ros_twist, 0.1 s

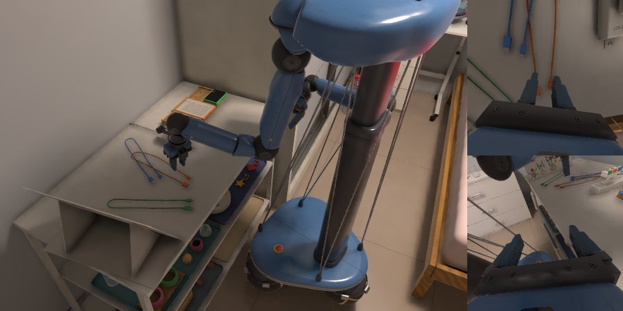R 233 -17 112, 6 91 -41, 100 -6 0, 92. L 412 425 70, 18 -3 -98, -16 -99 0, 30. Base. Camera -438 1085 1054, 48 -57 -67, -77 -64 -1

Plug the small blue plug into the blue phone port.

right_twist: {linear: {x: 0.000, y: 0.000, z: 0.000}, angular: {x: 0.00, y: 0.00, z: 0.00}}
right_gripper: {position: 0.092}
left_twist: {linear: {x: 0.000, y: 0.000, z: 0.000}, angular: {x: 0.00, y: 0.00, z: 0.00}}
left_gripper: {position: 0.030}
cmd_vel: {linear: {x: 0.000, y: 0.000}, angular: {z: 0.00}}
